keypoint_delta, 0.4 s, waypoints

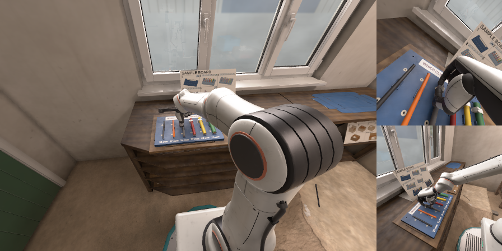R -46 534 618, 1 100 6, -10 -6 99, 1, tips 25 50 155, 26 81 157, 9 64 89, -14 60 80, -31 59 73. Base. Head -7 42. Camera 578, 0 67 74, 100 0 0

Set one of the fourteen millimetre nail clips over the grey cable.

R500500500501500494499500506t500496500i499504500m500500500r500500500l501500500 B500500500 E500500
